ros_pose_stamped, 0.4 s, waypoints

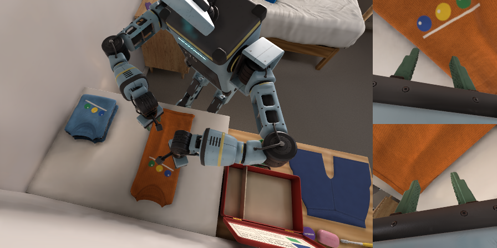R 450 57 99, -5 -3 -100, 100 4 -5, 55. L 489 259 94, 10 -7 -99, -41 -91 2, 56. Base. Camera 632 430 915, -33 -29 -90, -73 68 5
right_pose: {position: {x: 0.4499, y: 0.0574, z: 0.0986}, orientation: {x: -0.693, y: -0.720, z: 0.029, w: 0.005}}
right_gripper: {position: 0.0553}
left_pose: {position: {x: 0.4891, y: 0.2594, z: 0.0943}, orientation: {x: 0.976, y: -0.210, z: 0.058, w: 0.021}}
left_gripper: {position: 0.0558}
base: {forward: 0.0000, left: 0.0000, turn_left: 0.000}

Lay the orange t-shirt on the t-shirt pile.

right_pose: {position: {x: 0.4917, y: 0.0919, z: 0.0782}, orientation: {x: -0.557, y: -0.830, z: 0.021, w: -0.024}}
left_pose: {position: {x: 0.4574, y: 0.2420, z: 0.0740}, orientation: {x: 0.925, y: -0.371, z: 0.074, w: 0.036}}
